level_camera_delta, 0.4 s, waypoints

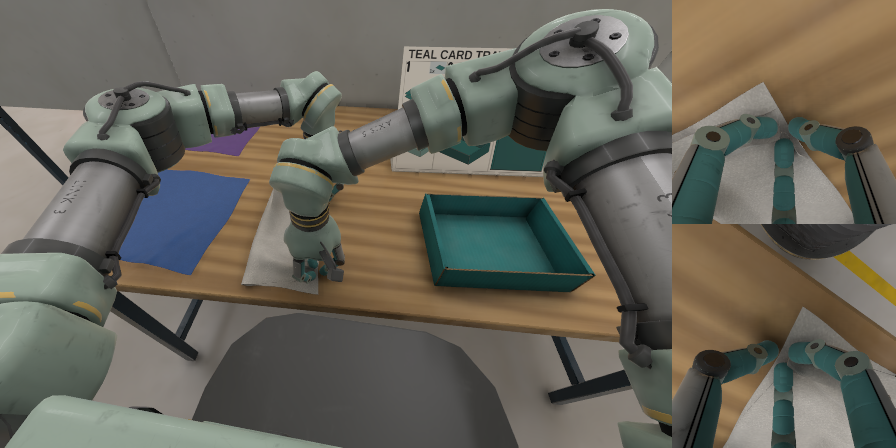R -40 456 279, 0 100 0, -100 0 7, 11, tips 0 -15 146, 11 7 145, -12 6 145. L -36 456 487, 0 100 0, 100 0 -6, 12, tips 0 13 147, 13 -8 145, -11 -6 145. Base. Head 9 49. Camera 1271, 0 75 66, 100 0 0

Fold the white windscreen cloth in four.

R504500493500500500538t500485500i515508501m480513500 L504500506500500500539t500516500i516491501m479487501 B500500500 E501500
